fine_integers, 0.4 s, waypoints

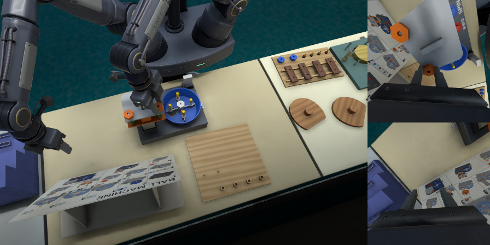R 454 -501 226, 0 0 -100, 47 88 0, 60. L 401 -171 232, 15 20 -97, -82 58 0, 28. Base. Camera 781 -186 913, -40 11 -91, 27 96 0
45426,-50110,22616,-7627,-30468,-14,6006,40111,-17064,23226,-13377,25883,1636,2840,0,0,0

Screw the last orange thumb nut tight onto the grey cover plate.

45439,-50121,22607,-7627,-30467,-10,6006,40074,-16845,23044,-640,28802,93,2506,-3,1,2
